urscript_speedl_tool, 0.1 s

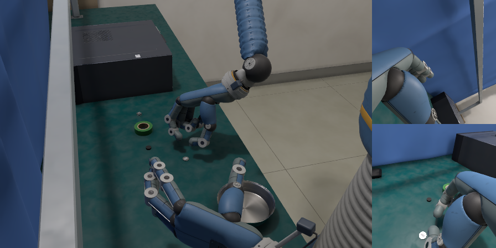R 6 723 932, -25 90 -36, -83 -1 55, 11, tips 30 49 176, 32 101 178, 11 70 119, -19 64 106. L 30 546 615, -9 -7 99, 100 3 9, 154, tips 26 17 196, 37 -167 199, 7 -168 200, -22 -169 194. Camera 765, 1 57 82, 100 -1 0

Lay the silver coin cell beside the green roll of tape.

speedl(in_tool([-0.007, -0.016, 0.013, 0.00, 0.00, 0.00]), a=5) # right
rq_move(237) # right
set_thumb([0.000, 0.000, 0.000]) # right
set_index([0.000, 0.000, 0.000]) # right
set_middle([0.000, 0.000, 0.000]) # right
set_ring([0.000, 0.000, 0.000]) # right
speedl(in_tool([0.000, 0.000, 0.001, 0.00, 0.00, 0.00]), a=5) # left
rq_move(0) # left
set_thumb([0.000, 0.000, 0.000]) # left
set_index([0.000, 0.000, 0.000]) # left
set_middle([0.000, 0.000, 0.000]) # left
set_ring([0.000, 0.000, 0.000]) # left
